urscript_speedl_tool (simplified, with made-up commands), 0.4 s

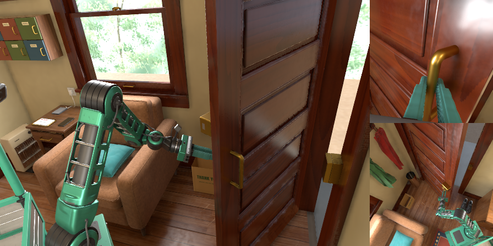R 76 691 895, 94 32 -10, -10 1 -99, 18. Camera 1665, -5 50 87, 100 9 0

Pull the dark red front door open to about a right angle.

speedl(in_tool([-0.050, -0.189, -0.146, 0.19, 0.00, -0.08]), a=5)
rq_move(255)
